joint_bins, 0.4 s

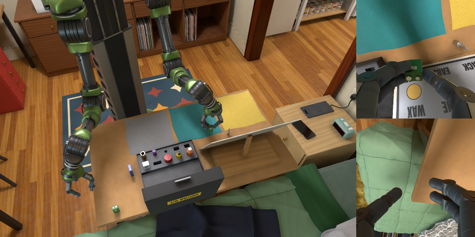R joints 35 11 102 -26 -78 -116, 520 -551 86, 31 -3 -95, 9 100 0, 41, tips 0 -30 146, 12 29 147, -12 29 147. L joints -17 23 93 -33 -91 -122, 640 110 118, 6 -7 -100, 69 73 -1, 18, tips 0 17 145, 12 -15 146, -12 -20 147. Torso joints 619. Base. Camera 1204 -511 1198, -51 38 -77, 63 78 -4

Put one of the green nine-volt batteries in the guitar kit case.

128 128 128 128 128 128 84 128 128 128 128 128 128 128 128 128 104 135 114 116 103 171 6 128 128 128 128 128 128 128 128 128 128 128 128 128
